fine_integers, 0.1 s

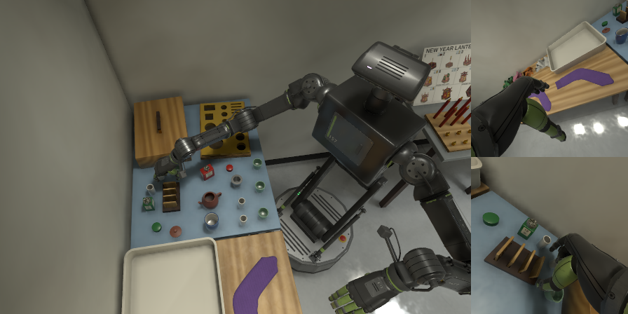R 624 -427 85, 1 0 -100, 86 -51 1, 47, tips 15 4 125, 15 89 125, 6 44 74, -10 40 66, -21 39 60. L 436 338 344, -1 1 -100, -96 29 1, 96, tips 15 12 123, 21 -106 124, 4 -106 125, -13 -107 122, -28 -104 102. Base. Camera 773 257 1236, -33 -43 -84, -80 60 0
62438,-42653,8532,27214,15584,53,4724,1538,425,12461,1496,8926,12538,618,4373,7423,-1002,3990,6633,-2092,3918,5958,43565,33785,34356,-18757,25200,175,9600,1505,1197,12309,2110,-10565,12424,396,-10619,12530,-1255,-10690,12154,-2814,-10438,10221,0,0,0

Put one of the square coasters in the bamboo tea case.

62398,-42646,8023,27147,15704,38,4743,1531,405,12458,1499,8942,12538,619,4373,7494,-1007,3991,6639,-2056,3921,5964,43560,33785,34360,-18757,25198,165,9600,1500,1195,12310,2112,-10563,12425,395,-10617,12530,-1257,-10692,12153,-2815,-10436,10223,-5,-6,1
